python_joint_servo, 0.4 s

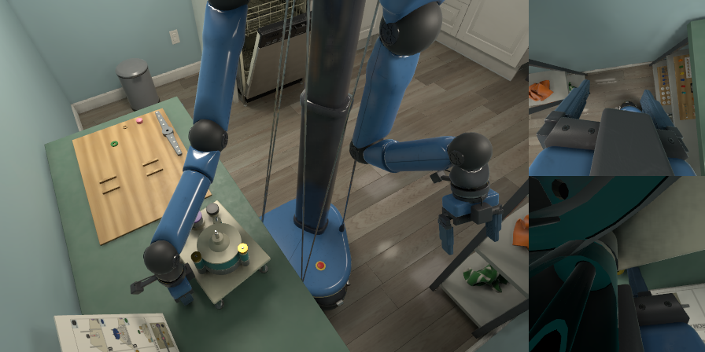R joints -13 36 45 0 -82 -140, 620 -92 18, 0 0 -100, 45 89 0, 37. L joints 58 -9 145 0 -109 -18, 254 497 237, 24 40 -88, 66 -73 -15, 94. Torso joints 809. Base. Camera 784 295 930, -54 -34 -78, -49 87 -4
right.servo_j([-0.224, 0.634, 0.793, 0.001, -1.426, -2.452])
right.gripper.move(0.037)
left.servo_j([1.014, -0.153, 2.538, -0.003, -1.898, -0.316])
left.gripper.move(0.094)
torso.move(0.809)
base.move(0.000, 0.000, 0.000)

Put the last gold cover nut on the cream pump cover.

right.servo_j([-0.225, 0.638, 0.774, 0.001, -1.410, -2.450])
right.gripper.move(0.013)
